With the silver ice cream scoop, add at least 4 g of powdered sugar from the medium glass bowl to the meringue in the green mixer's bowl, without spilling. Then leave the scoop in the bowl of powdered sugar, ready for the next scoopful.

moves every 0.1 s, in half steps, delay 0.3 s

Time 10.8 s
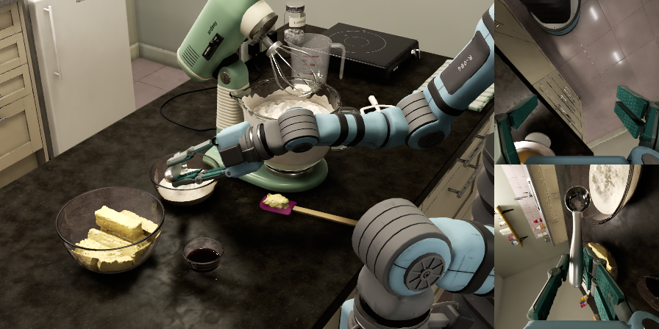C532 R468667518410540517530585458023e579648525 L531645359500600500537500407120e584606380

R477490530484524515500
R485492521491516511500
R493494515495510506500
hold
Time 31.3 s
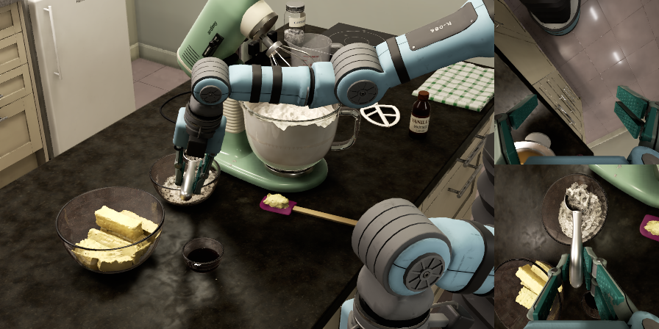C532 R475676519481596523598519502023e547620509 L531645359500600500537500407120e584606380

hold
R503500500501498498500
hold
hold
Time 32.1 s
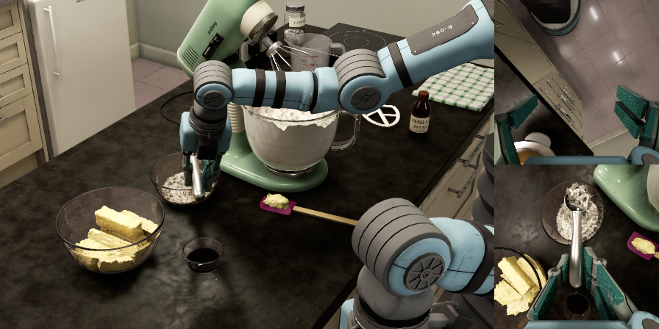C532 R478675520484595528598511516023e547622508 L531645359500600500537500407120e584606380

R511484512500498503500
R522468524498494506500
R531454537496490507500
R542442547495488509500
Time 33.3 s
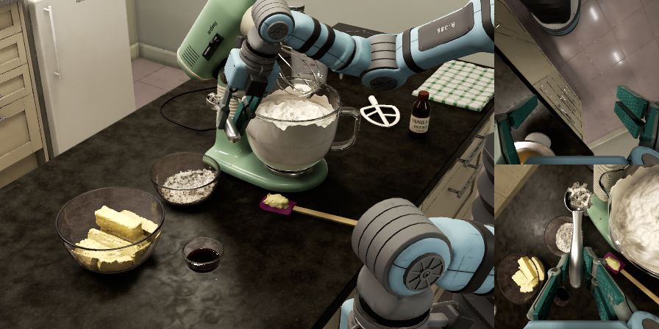C532 R499650538467592520592527527023e567624549 L531645359500600500537500407120e584605380

R530492496496518520500
R509500492495518527500
R499504489494516532500
R494506489492516533500
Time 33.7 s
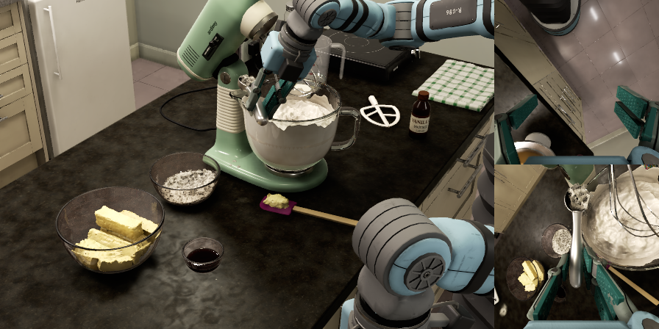C532 R510646539459588524591538516023e576613563 L531645359500600500537500407120e584605380

R492506488494516534500
R491506489495516536500
R491506489498516536500
R492504491498516536500
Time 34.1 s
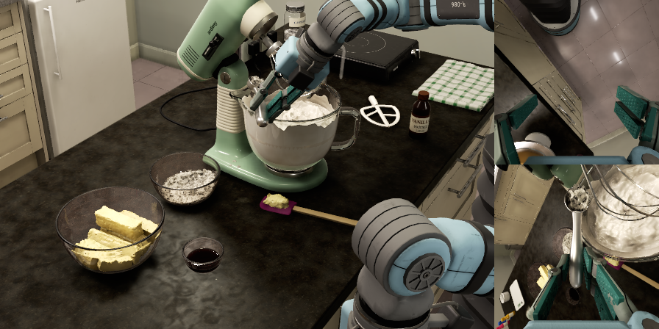C532 R509648537444579526583556506023e581611566 L531645359500600500537500407120e584606380

R495504490498516536500
R498504493498514536500
R501502496495512536500
R505500497494510537500
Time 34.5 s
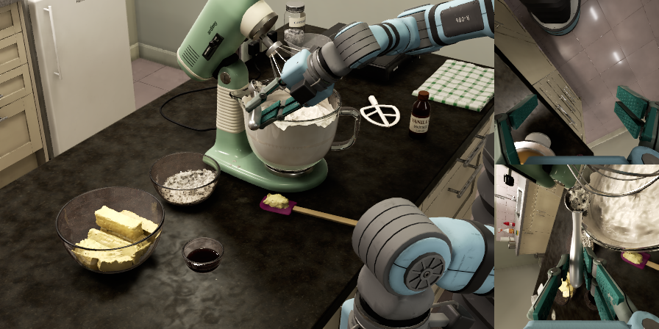C532 R507649535428561533564577495023e586626560 L531645359500600500537500407120e584606380

R507500498493510536500
R507500498493510536500
R507498498494510537500
R507498498494510537500
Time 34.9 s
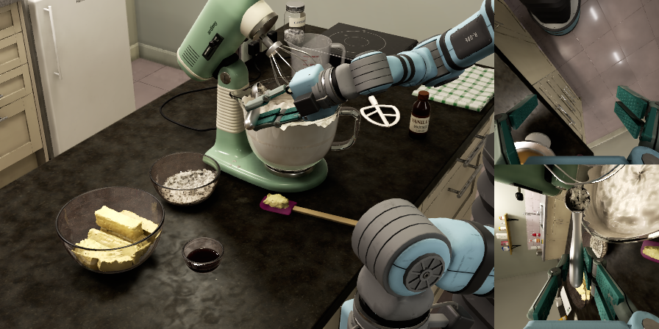C532 R507649534419546536544589488023e596637555 L531645359500600500537500407120e584606380

R508498499494512537500
R508498499494512537500
R506498500495512536500
R506498500497510537500
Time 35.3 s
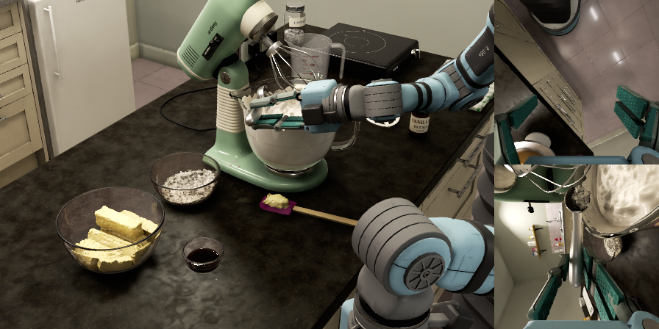C532 R508649534412525541519596481023e606646546 L531645359500600500537500407120e584606380

R504498498499508538500
R504498498501508538500
R501496498504508538500
R501496498504508538500
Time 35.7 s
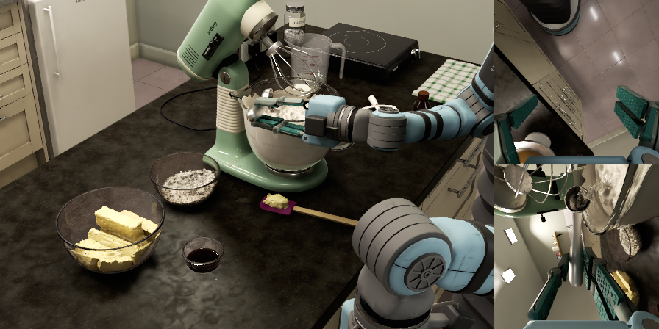C532 R509649534412503547492597477023e612652536 L531645359500600500537500407120e584606380

R500496497501506538500
R500496497500506537500
R501496498501508535500
R501496498502508534500
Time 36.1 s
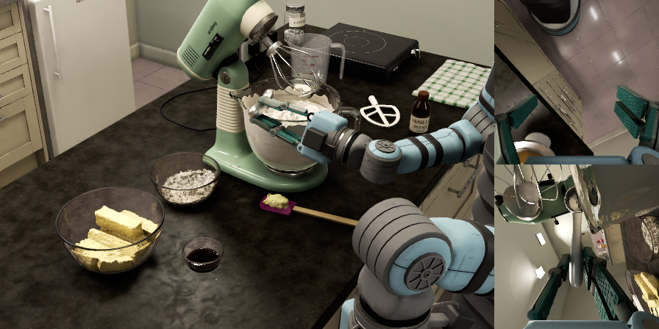C532 R510648533417479552464591481023e612656527 L531645359500600500537500407120e584606380

R500496497501506530500
R498496499500504521500
R500498500500502513500
hold
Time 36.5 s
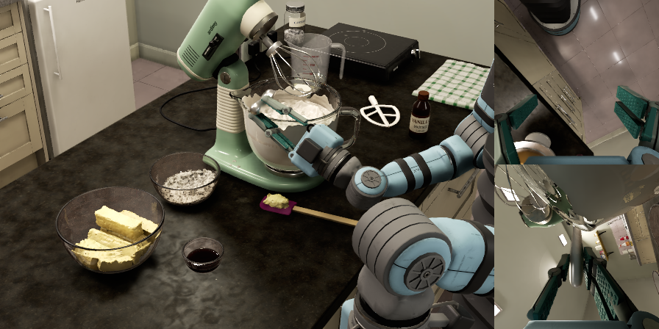C532 R510648533429457556440578484023e605657520 L531645359500600500537500407120e584606380

hold
hold
hold
hold
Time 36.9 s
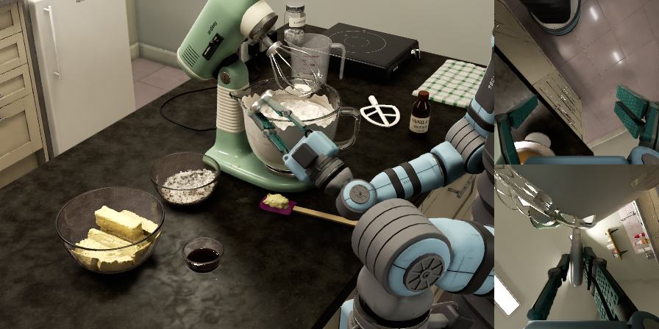C532 R509648533432453557435575484023e603657518 L531645359500600500537500407120e584606380

hold
R500498500
hold
hold
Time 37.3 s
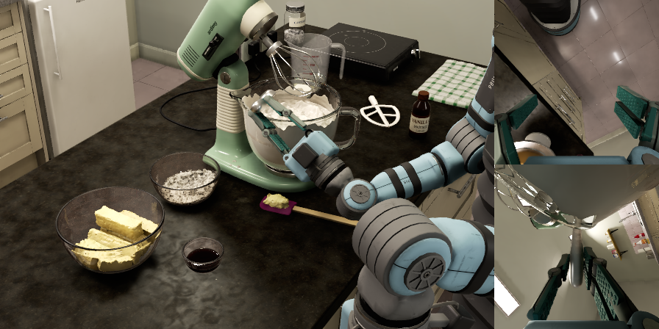C532 R510648533432453557436575484023e603657519 L531645359500600500537500407120e584606380

hold
hold
hold
hold
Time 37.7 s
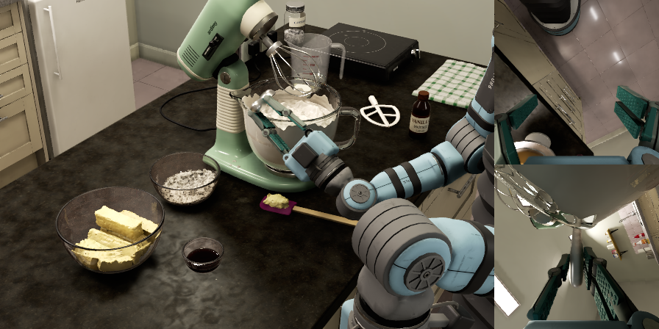C532 R509648533432453557436575484023e603657519 L531645359500600500537500407120e584606380

hold
hold
hold
hold
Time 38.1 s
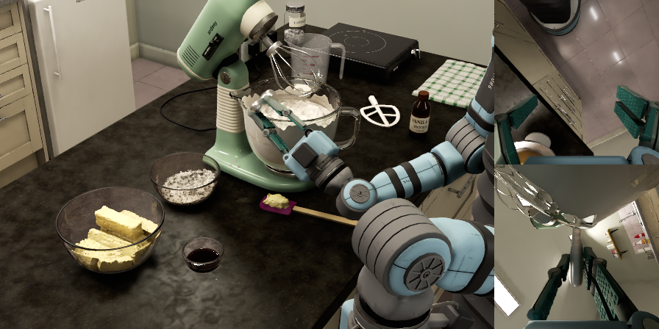C532 R509648533432453557436575484023e603657519 L531645359500600500537500407120e584606380

hold
hold
hold
hold
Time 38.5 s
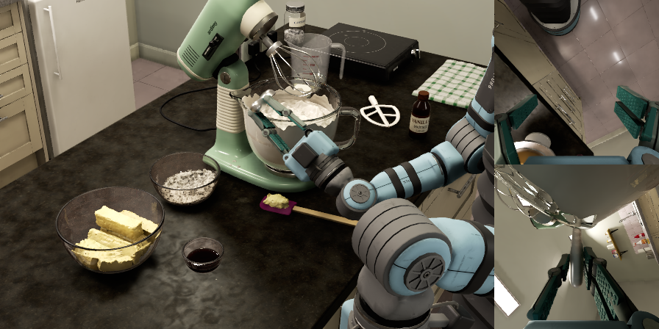C532 R509648533432453557436575484023e603657519 L531645359500600500537500407120e584606380

hold
hold
hold
hold
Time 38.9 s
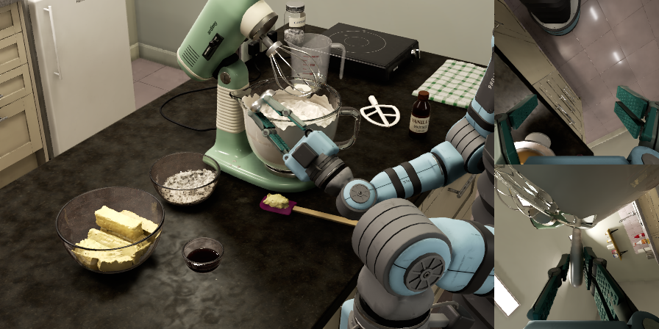C532 R509648533432453557436575484023e603657519 L531645359500600500537500407120e584606380

hold
hold
hold
hold
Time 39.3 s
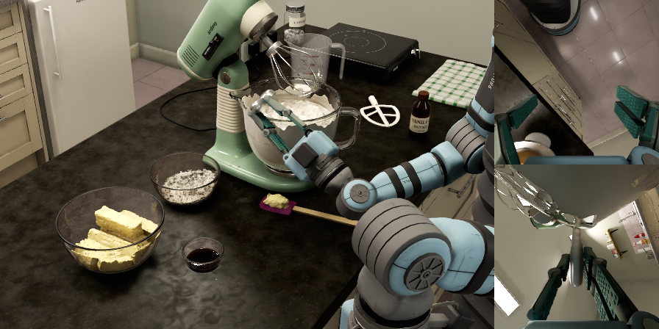C532 R509648533432453557436575484023e603657519 L531645359500600500537500407120e584606380

hold
hold
R498498499500500497500
R497496500501500493500
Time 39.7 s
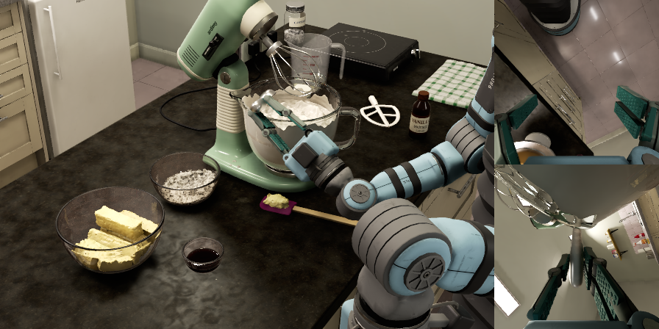C532 R509648533432453557436575484023e603657519 L531645359500600500537500407120e584606380

R493494499500500484500
R489492501501498474500
R484490500501498469500
R483488498500496466500
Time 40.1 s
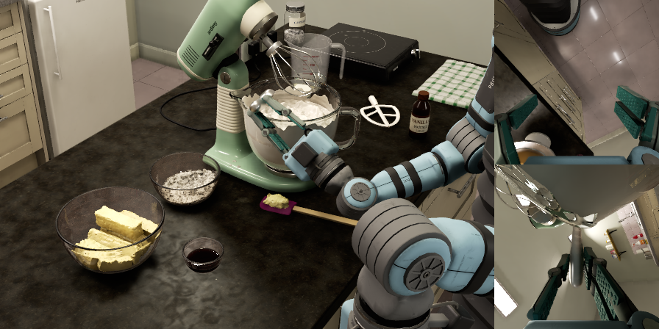C532 R509647533430456557438577485023e604657520 L531645359500600500537500407120e584606380

R483488498500498463500
R483488498499498462500
R480488499499498462500
R480490499499496462500
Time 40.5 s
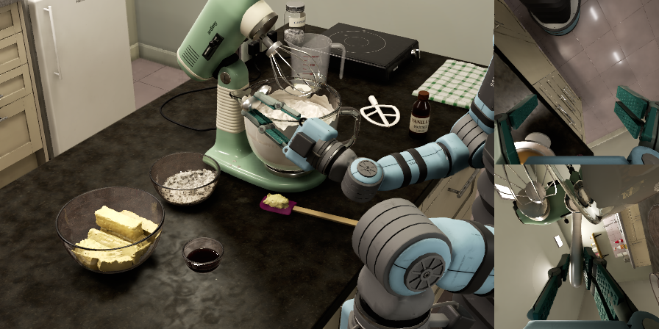C532 R505645533420476556461591483023e606656524 L531645359500600500537500407120e584606380

R480494499499496462500
R477496499499494462500
R476500498499490462500
R477504499499490462500
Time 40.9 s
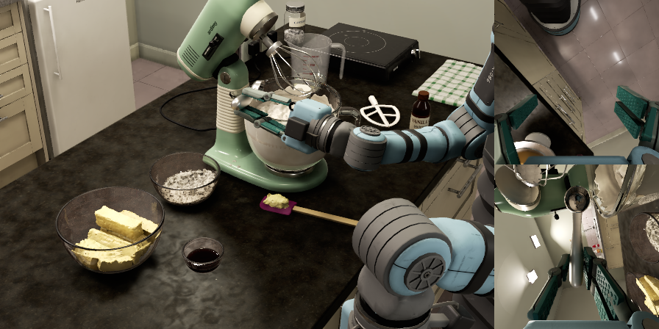C532 R501643532416500554488597481023e602654529 L531645359500600500537500407120e584606380

R474504499499490462500
R474504499497490463500
R476504498499490462500
R476506498499490462500
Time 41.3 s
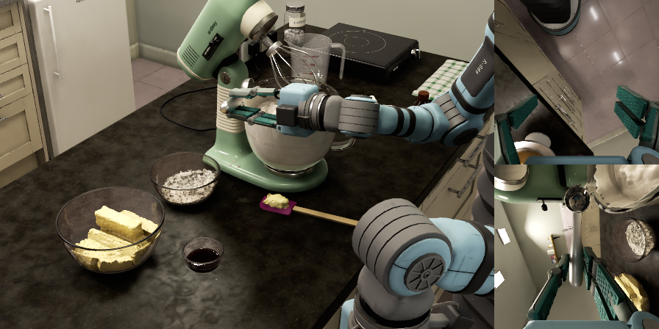C532 R497644532415521549512597480023e593650535 L531645359500600500537500407120e584606380

R473510498496490462500
R473514498495488464500
R471522496492486467500
R470530495489484467500
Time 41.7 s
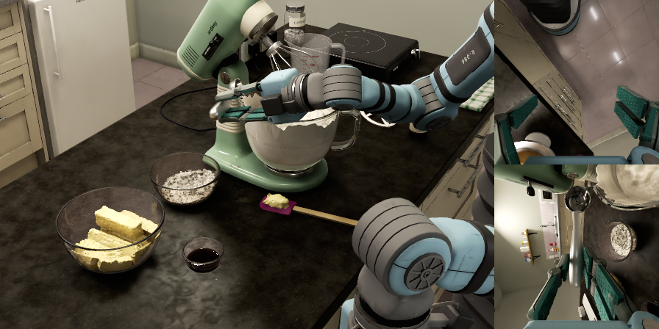C532 R490646532422546542542589480023e581644538 L531645359500600500537500407120e584606380

R468536494486482467500
R468538494485482468500
R468538494485482471500
R468538494484482473500
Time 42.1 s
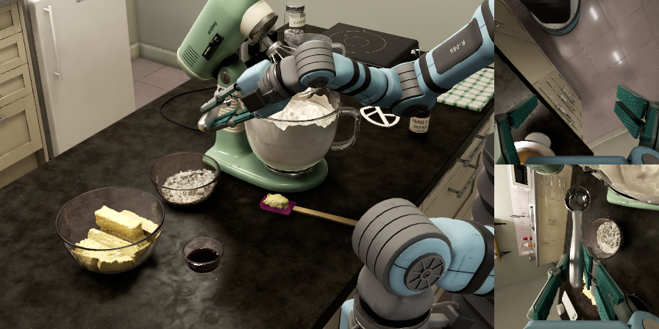C532 R484652531432567530564574480023e572638539 L531645359500600500537500407120e584606380

R470538492480482475500
R471540491476484476500
R472542492476484479500
R474544493477484480500
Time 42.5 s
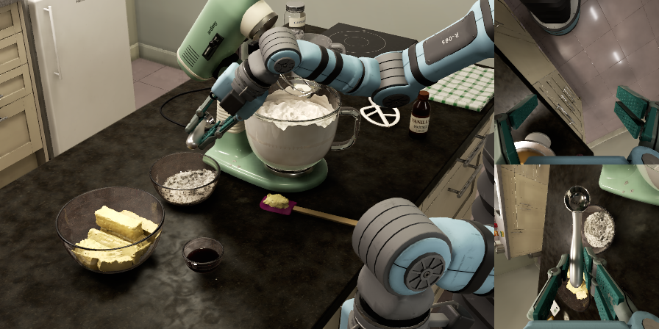C532 R478659530443581516579559482023e564632536 L531645359500600500537500407120e584606380

R478544494478486483500
R483546496481490486500
R490544499488494492500
R496542502491498498500
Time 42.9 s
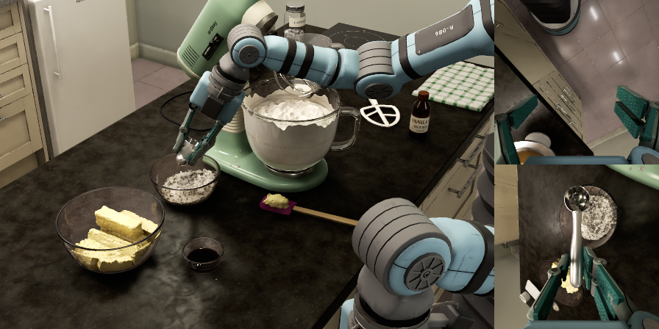C532 R472669528458590491590540483023e556625532 L531645359500600500537500407120e584606380

R500534503494500500500
R502526504497500500500
R502518501498500499500
hold
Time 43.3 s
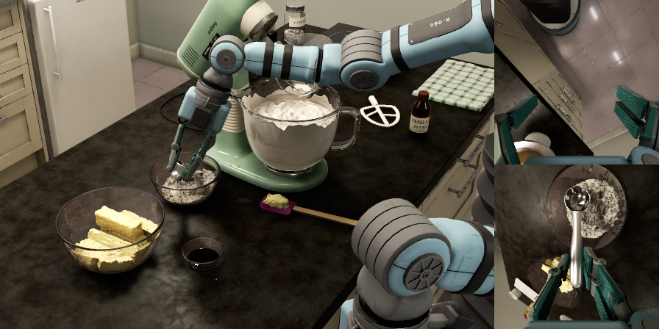C532 R470676528461591483592536483023e552621529 L531645359500600500537500407120e584606380

R500504500
hold
R502500501
hold
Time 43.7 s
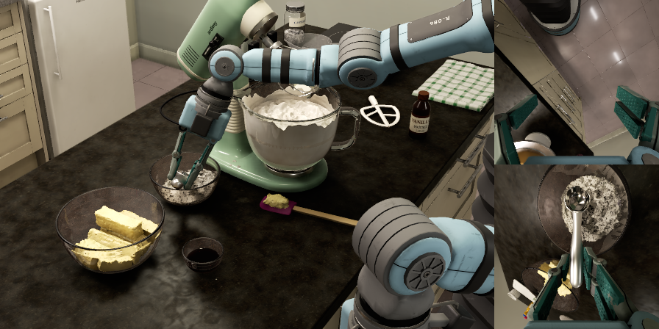C532 R470679528462591481592535482023e551620528 L531645359500600500537500407120e584606380

hold
hold
hold
hold
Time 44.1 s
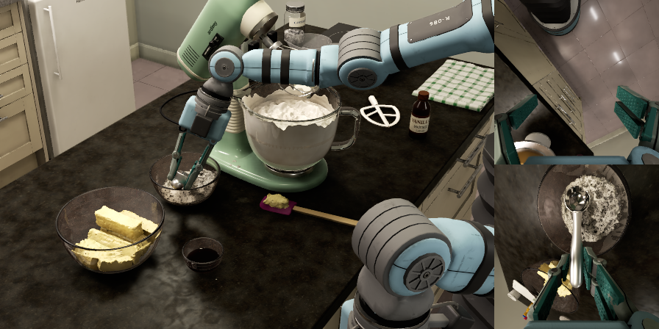C532 R470680528462591482592535482023e551620528 L531645359500600500537500407120e584606380

hold
hold
hold
hold
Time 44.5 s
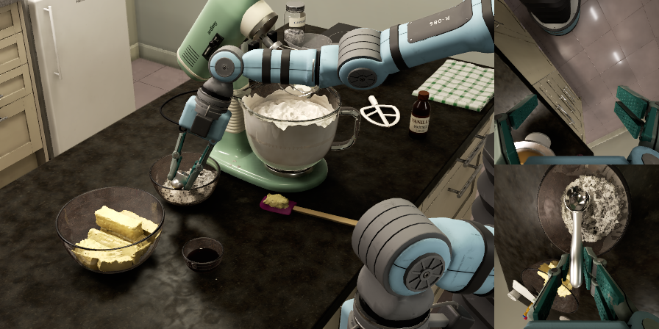C532 R470680528462591482592535482023e551620528 L531645359500600500537500407120e584606380

hold
hold
hold
hold
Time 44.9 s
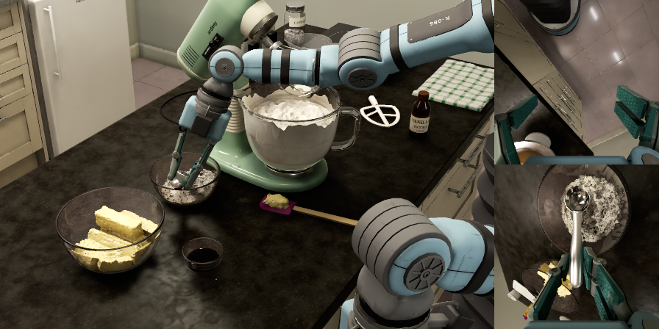C532 R470680528462591482592535482023e551620528 L531645359500600500537500407120e584606380

hold
hold
hold
hold
hold
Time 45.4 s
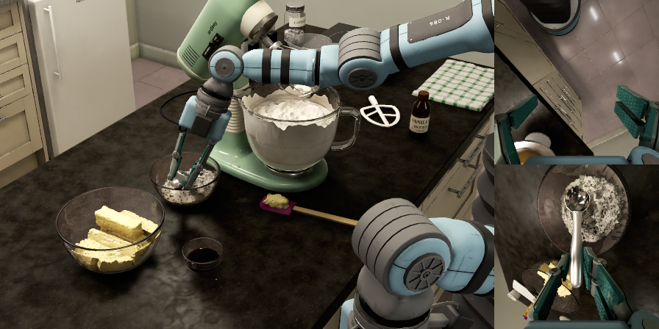C532 R470680528462591482592535482023e551620528 L531645359500600500537500407120e584606380

hold
hold
hold
hold
hold
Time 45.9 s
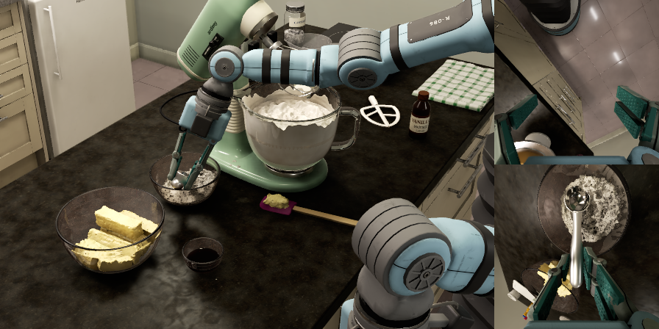C532 R470680528462591482592535482023e551620528 L531645359500600500537500407120e584606380

hold
hold
hold
hold
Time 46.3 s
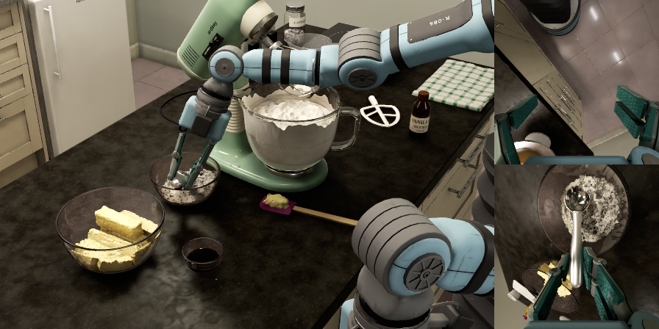C532 R470680528462591482592535482023e551620528 L531645359500600500537500407120e584606380

hold
hold
hold
hold
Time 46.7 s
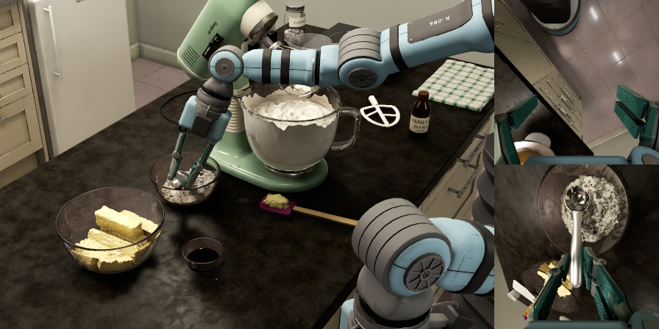C532 R470680528462591482592535482023e551620528 L531645359500600500537500407120e584606380

hold
hold
hold
hold
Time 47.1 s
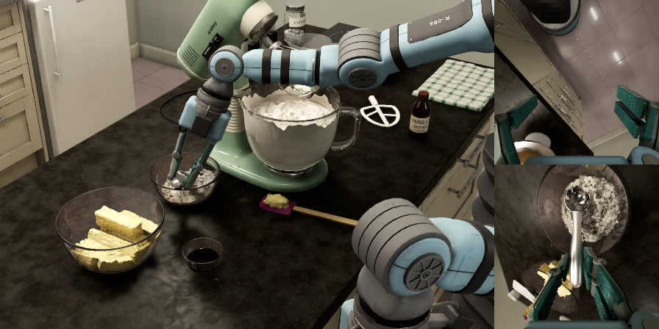C532 R470680528462591482592535482023e551620528 L531645359500600500537500407120e584606380

hold
hold
hold
hold
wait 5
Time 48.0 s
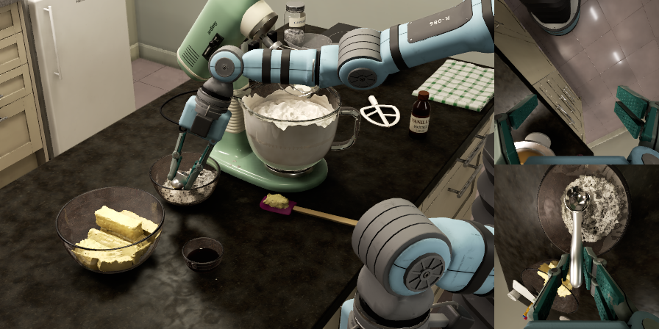C532 R470680528462591482592535482023e551620528 L531645359500600500537500407120e584606380

hold
hold
hold
hold
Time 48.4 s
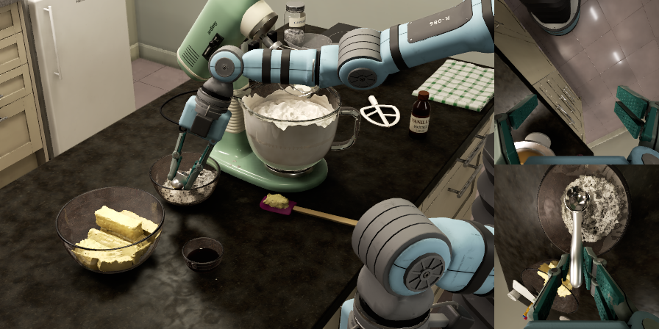C532 R470680528462591482592535482023e551620528 L531645359500600500537500407120e584606380

hold
hold
hold
hold
